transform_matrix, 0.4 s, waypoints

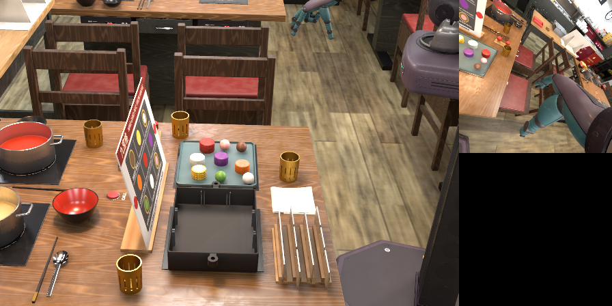R 442 -164 327, 0 0 -100, 100 0 0, 96, tips 15 -12 123, 24 105 124, 6 106 125, -10 40 69, -22 39 64. Base. Camera 185 1713 1060, 22 -81 -54, -96 -28 3
matrix: 0.000 1.000 -0.002 0.442 1.000 0.000 0.000 -0.164 0.000 -0.002 -1.000 0.327; gripper: 0.096; thumb: 0.015 -0.012 0.123; index: 0.024 0.105 0.124; middle: 0.006 0.106 0.125; ring: -0.010 0.040 0.069; little: -0.022 0.039 0.064
base: 0.000 0.000 0.000

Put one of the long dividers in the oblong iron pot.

matrix: 0.000 1.000 0.001 0.443 1.000 0.000 -0.002 -0.141 -0.002 0.001 -1.000 0.332; thumb: 0.015 -0.005 0.124; index: 0.024 0.096 0.126; middle: 0.006 0.099 0.125; ring: -0.010 0.040 0.066; little: -0.021 0.039 0.061
